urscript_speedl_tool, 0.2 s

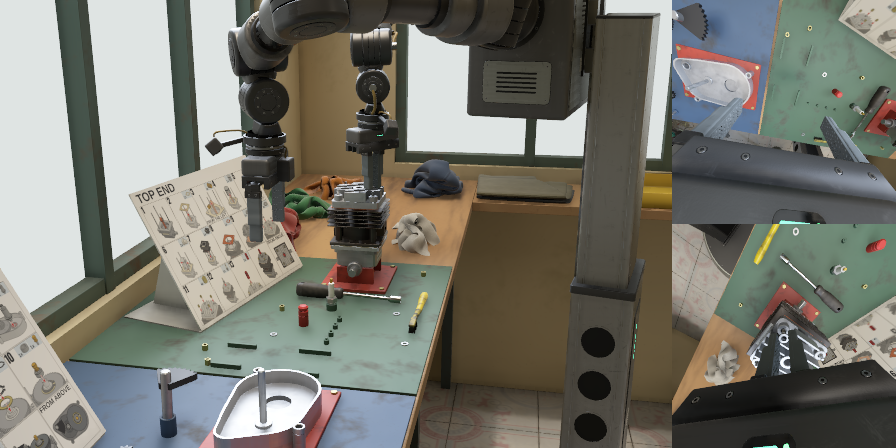R 74 390 1654, 0 100 0, -80 0 -60, 13. L -119 366 1262, 0 100 0, 23 0 97, 110. Base. Camera 1435, 0 28 96, 100 1 0

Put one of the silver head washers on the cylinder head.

speedl(in_tool([0.001, -0.001, 0.020, 0.00, 0.00, 0.00]), a=5) # right
rq_move(239) # right
speedl(in_tool([0.000, 0.000, 0.000, 0.00, 0.00, 0.00]), a=5) # left
rq_move(0) # left
set_base([0.000, 0.000, 0.00])
